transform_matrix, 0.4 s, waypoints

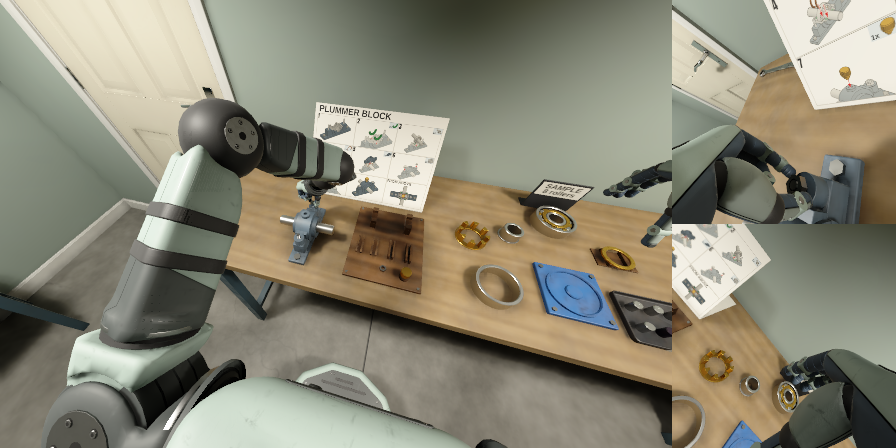R 448 -358 343, 0 0 -100, 100 0 0, 81, tips 13 -10 103, 18 89 104, 3 90 105, -11 90 102. L 583 208 88, -1 -1 -100, -60 -80 1, 9, tips 12 -24 105, 13 -54 106, 5 -36 62, -8 -34 55. Base. Head 14 52. Camera 127 16 598, 60 15 -79, 25 -97 0
right matrix: 0.001 1.000 -0.001 0.448 1.000 -0.001 0.002 -0.358 0.002 -0.001 -1.000 0.343; gripper: 0.081; thumb: 0.013 -0.010 0.103; index: 0.018 0.089 0.104; middle: 0.003 0.090 0.105; ring: -0.011 0.090 0.102
left matrix: 0.803 -0.596 -0.005 0.583 -0.597 -0.803 -0.008 0.208 0.001 0.010 -1.000 0.088; gripper: 0.009; thumb: 0.012 -0.024 0.105; index: 0.013 -0.054 0.106; middle: 0.005 -0.036 0.062; ring: -0.008 -0.034 0.055
base: 0.000 0.000 0.000
head: 0.248 0.902

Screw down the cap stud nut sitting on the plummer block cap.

right matrix: 0.000 1.000 -0.002 0.448 1.000 0.000 0.001 -0.357 0.001 -0.002 -1.000 0.343
left matrix: 0.596 -0.803 -0.007 0.583 -0.803 -0.596 -0.010 0.207 0.003 0.012 -1.000 0.086; gripper: 0.000; thumb: 0.016 -0.055 0.091; index: 0.018 -0.025 0.091; middle: 0.005 -0.037 0.058; ring: -0.008 -0.034 0.052
